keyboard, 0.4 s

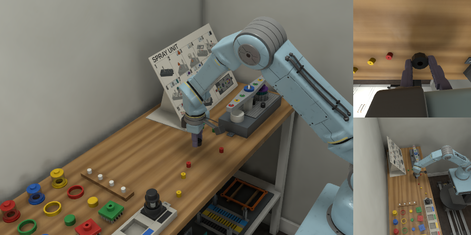R 30 752 1040, 0 100 1, 42 -1 91, 30. Base. Camera 807, -2 53 85, 100 4 0

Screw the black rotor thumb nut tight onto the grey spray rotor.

> d41 r67 w39 q22 x29
